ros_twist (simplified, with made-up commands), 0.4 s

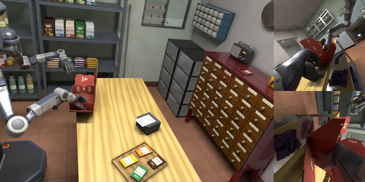R 561 -102 846, 74 -14 -66, -1 98 -22, 0, tips 15 39 124, 19 52 126, 5 49 124, -12 45 121, -27 49 110. L 444 290 905, 22 -62 -75, -25 71 -66, 30, tips 15 -24 125, 21 -69 125, 4 -69 125, -13 -70 122, -27 -72 109. Base. Camera 506 -1276 1727, 28 81 -51, 96 -24 15

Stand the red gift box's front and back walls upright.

right_twist: {linear: {x: 0.000, y: 0.001, z: 0.000}, angular: {x: 0.00, y: 0.00, z: 0.00}}
right_gripper: {position: 0.000}
right_thumb: {thumb_x: 0.000, thumb_y: 0.000, thumb_z: 0.000}
right_index: {index_x: 0.000, index_y: 0.000, index_z: 0.000}
right_middle: {middle_x: 0.000, middle_y: 0.000, middle_z: 0.000}
right_ring: {ring_x: 0.000, ring_y: 0.000, ring_z: 0.000}
right_little: {little_x: 0.000, little_y: 0.000, little_z: 0.000}
left_twist: {linear: {x: 0.211, y: 0.028, z: -0.007}, angular: {x: -0.16, y: -0.05, z: -0.11}}
left_gripper: {position: 0.030}
left_thumb: {thumb_x: 0.000, thumb_y: 0.000, thumb_z: 0.000}
left_index: {index_x: 0.000, index_y: 0.000, index_z: 0.000}
left_middle: {middle_x: 0.000, middle_y: 0.000, middle_z: 0.000}
left_ring: {ring_x: 0.000, ring_y: 0.000, ring_z: 0.000}
left_little: {little_x: 0.000, little_y: 0.000, little_z: 0.000}
cmd_vel: {linear: {x: 0.000, y: 0.000}, angular: {z: 0.000}}
